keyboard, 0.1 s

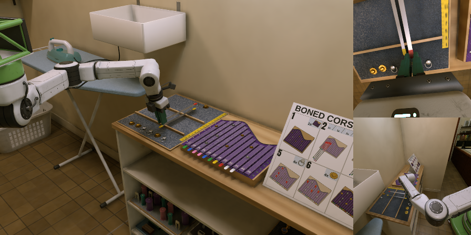R -82 683 1225, 16 97 17, 72 0 -69, 10. Base. Camera 752, -1 48 88, 100 3 0

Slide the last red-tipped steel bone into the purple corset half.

> d4 s13 x10
